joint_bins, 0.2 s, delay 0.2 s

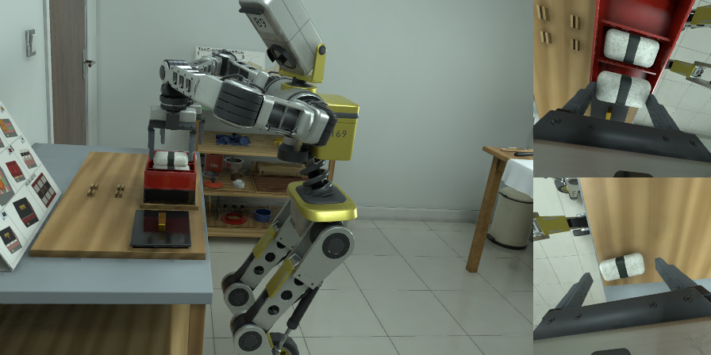R joints 111 61 -106 126 -81 86 -32, 349 -224 96, 0 0 -100, 100 9 0, 110. L joints 108 41 -94 111 -75 92 -23, 394 139 154, 1 0 -100, -100 4 -1, 87. Torso joints 368. Base. Camera 439 1413 537, -22 -92 -32, -98 20 10

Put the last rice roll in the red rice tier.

128 130 128 128 127 128 126 255 128 128 128 128 128 128 128 198 128 128 128 128
